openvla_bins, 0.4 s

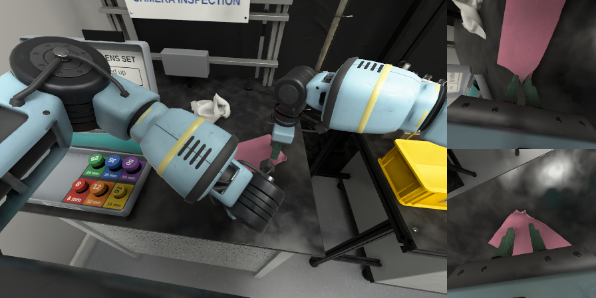R 154 4 551, 0 65 76, -27 73 -63, 30. L -15 85 486, -31 2 95, 34 94 9, 13. Base. Head 8 50. Camera 458, 0 -64 -77

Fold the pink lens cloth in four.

137 111 97 128 108 96 70 134 123 103 119 133 103 45 128 128 128 128 128
